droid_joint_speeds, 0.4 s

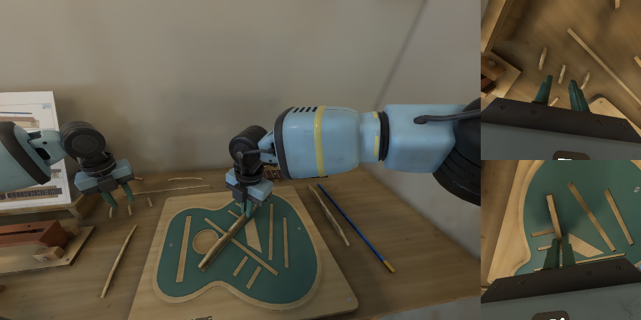R joints 139 0 -115 81 -62 71 99, 498 46 33, -2 1 -100, -47 -88 0, 7. L joints 133 72 -104 106 94 -88 -102, 470 418 34, 1 -1 -100, 72 -70 1, 33. Torso joints 388. Base. Camera 208 15 410, 81 14 -57, 17 -99 0

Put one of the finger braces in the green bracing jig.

[0.00, 0.01, -0.01, 0.02, -0.01, -0.01, 0.00, 1.00, -0.14, -0.02, -0.04, 0.01, -0.10, 0.14, 0.01, 0.77, 0.000, 0.000, 0.000, 0.000]
